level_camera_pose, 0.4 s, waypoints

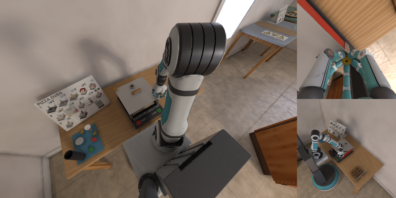R 85 666 485, 0 100 0, 47 0 -88, 23, tips 0 -19 145, 18 -6 145, 11 17 146, -11 16 145, -17 -6 146. Base. Camera 845, 0 83 56, 100 0 0
R521667371500600500547500412023t500500500i500500500m500500500r500500500l500500500 B500500500

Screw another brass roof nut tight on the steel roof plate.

R521666372500600500524500403026t500498499i502500499m501501499r500501499l499499499
